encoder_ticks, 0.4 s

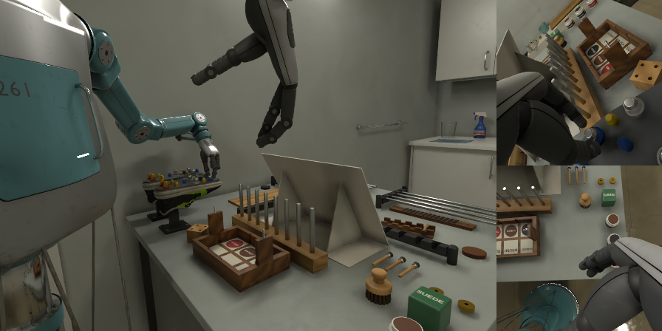R joints 84 18 -70 82 -84 95 -115, 412 -6 424, -72 23 -65, 69 19 -69, 96, tips 15 -12 123, 21 106 124, 4 106 125. L joints -14 47 57 61 74 -99 -96, 192 645 189, -1 0 -100, -75 66 1, 11, tips 16 -28 125, 16 -65 125, 6 -43 72. Torso joints 478. Base. Camera 482 -394 416, -13 97 -18, 99 13 -4
2999,2248,1257,2976,1090,3130,735,96,15,-12,123,21,106,124,4,106,125,1894,2579,2691,2738,2888,923,952,11,16,-28,125,16,-65,125,6,-43,72,478,0,0,2048

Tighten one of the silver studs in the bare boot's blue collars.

3000,2248,1257,2976,1090,3131,736,96,15,-12,123,21,106,124,4,106,125,1856,2345,2829,3090,2669,1120,1526,11,15,-28,125,15,-64,125,6,-44,74,477,0,0,2048
